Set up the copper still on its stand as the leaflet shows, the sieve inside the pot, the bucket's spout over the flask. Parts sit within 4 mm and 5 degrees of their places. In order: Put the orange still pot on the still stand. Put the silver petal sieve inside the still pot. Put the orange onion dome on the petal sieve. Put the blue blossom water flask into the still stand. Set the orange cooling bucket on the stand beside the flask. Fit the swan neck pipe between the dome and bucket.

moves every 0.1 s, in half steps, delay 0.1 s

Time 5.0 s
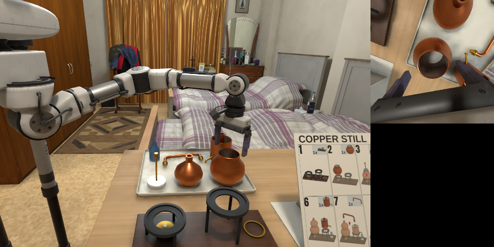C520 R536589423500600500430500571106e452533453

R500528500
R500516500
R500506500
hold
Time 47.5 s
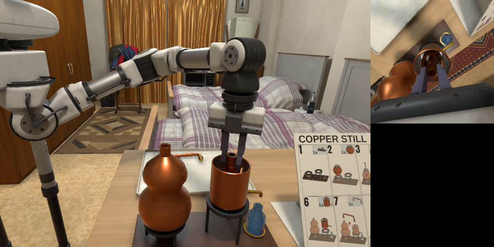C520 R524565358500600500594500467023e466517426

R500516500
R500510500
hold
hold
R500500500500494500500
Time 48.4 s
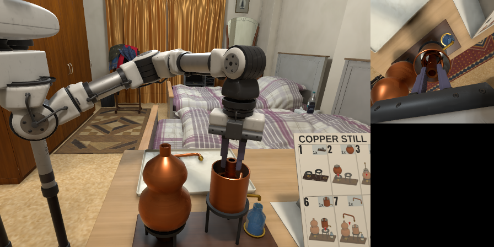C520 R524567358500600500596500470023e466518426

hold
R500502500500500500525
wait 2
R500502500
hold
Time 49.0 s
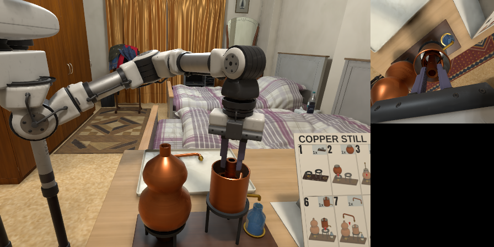C520 R524567358500600500596500471031e466518426

hold
hold
hold
R500478500
R498456504498498500500
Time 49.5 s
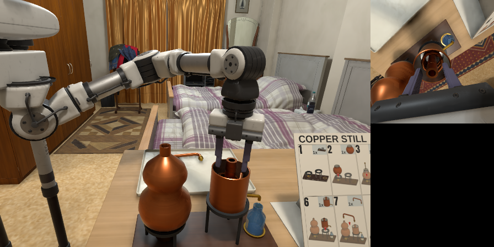C520 R524567358500600500596500471048e466517426

R484452528492496500500
R468464558486492500500
R456490580480490502500
R452516586478490504492
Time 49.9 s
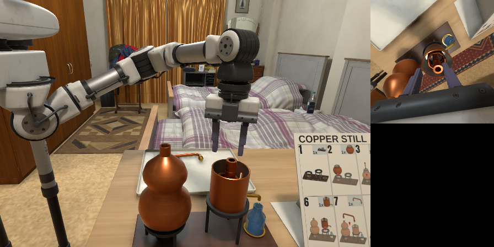C520 R520558366500600493597498475048e457515439

R452534586478490504500
R452542586478490502500e424556596
R452546586478488502500e418564590
R452546584478488504500e416566578
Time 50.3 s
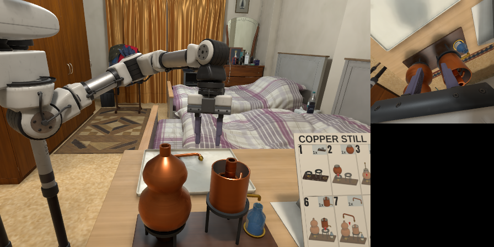C520 R511564383500598479598496482040e445523455

R454548584480490504500
R454550584480490502500
R456550582478490502500
R456548582478490504500
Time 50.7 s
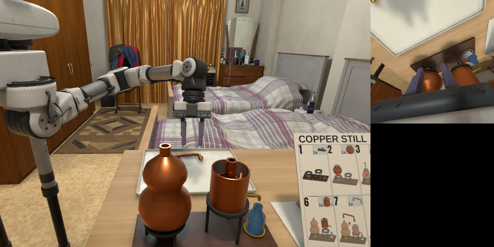C520 R499576403501592462600495492040e420541473

R456548582480490504500
R454548584480490502500
R454550584480490502500
R456548584480490504500e420568504
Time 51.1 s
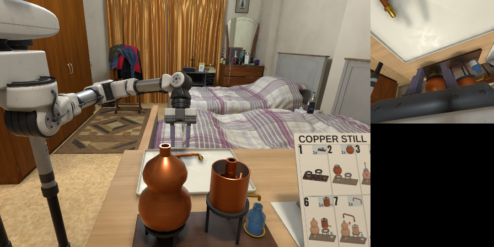C520 R491585418503586449600496499040e405552477

R456548582480490504500
R456552582480490502500
R460554576482490502500
R466558566486492502500
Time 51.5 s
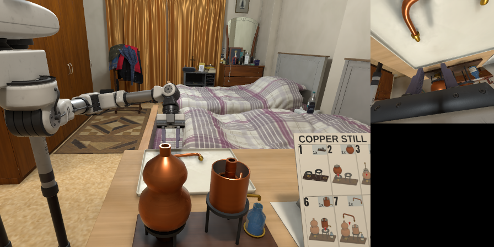C520 R480597438507576435600498508040e386568476

R478554542490494502500
R490544520
R498524506
R500510502
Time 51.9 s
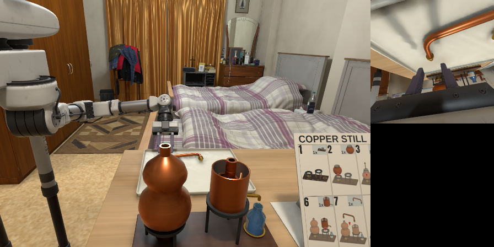C520 R476606445508572431599500512040e382573474

hold
hold
R498512496
R496526494
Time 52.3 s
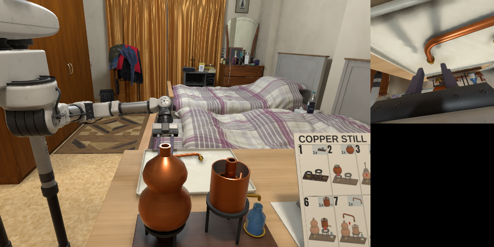C520 R476608446508572431599500512040e382574474

R498532496
R500528500
R500524500
R500520500
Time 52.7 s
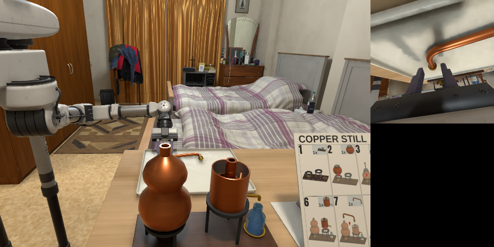C520 R475614445508572431599500512040e381576474

R500512500
hold
hold
R500500500500500500460
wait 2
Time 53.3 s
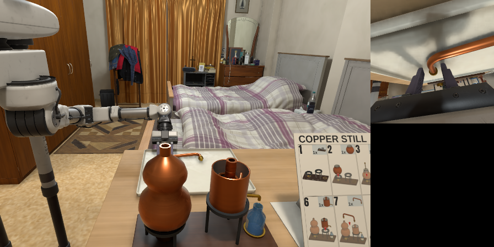C520 R475616445508572431599500512040e381577473

hold
hold
hold
hold
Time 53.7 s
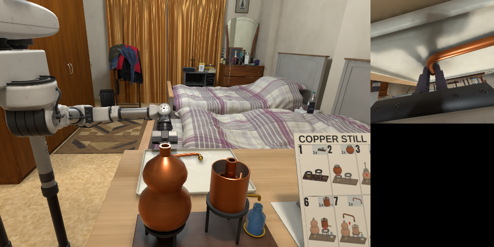C520 R475616445508572431599500512012e381577473

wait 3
R500478500
R500454496500502498500
R508442486502510490500e508486506
R516442474502518480500
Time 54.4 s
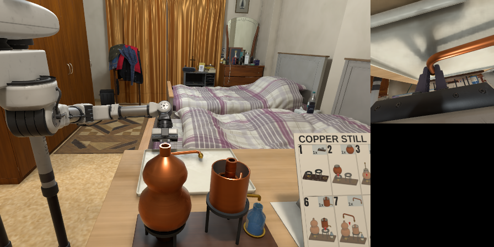C520 R475612445508572431599500511012e381575474

R520452468502524474500
R520460464502526472500
R520468462502526472500
R520470464504526472500
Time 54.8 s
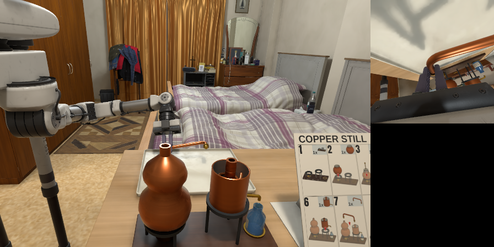C520 R479601438509572431598483495012e385574475

R522472464504526472500
R522472464502526472500
R522474464502526472500
R520474464502524472500
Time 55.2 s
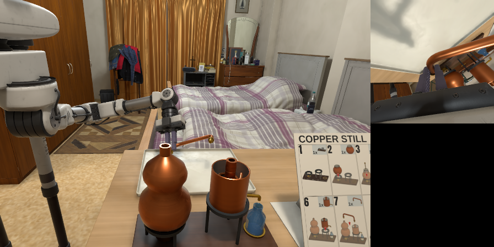C520 R484595431510572431590464476012e390575475

R520476462502524472500
R520474464502526472500
R522474464504526472500
R522474464504526472500
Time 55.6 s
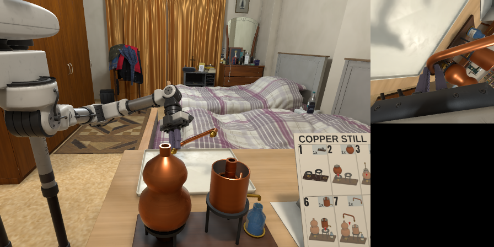C520 R489589422512571430572446457012e398576474

R520474462502526472500
R520474464502526472500
R520474464502524472500
R520474464502524472500
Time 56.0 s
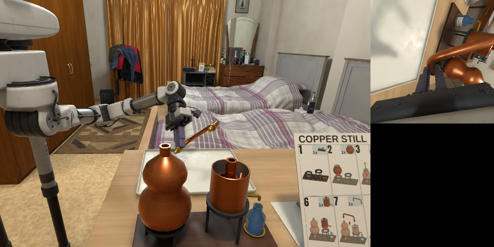C520 R493584415513570430553435445012e403576473

R520474462502526472500
R522472464504526472500
R522472464504526472500
R520472464502526472500
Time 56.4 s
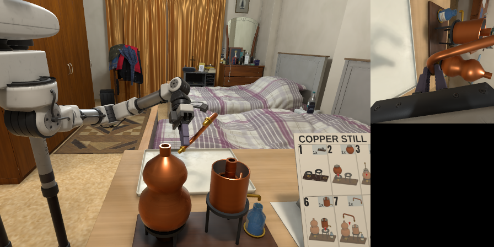C520 R497579407514569429527429435012e411576472

R520472462502526472500
R520472464502524472500
R520472464502524472500
R520472464502526472500
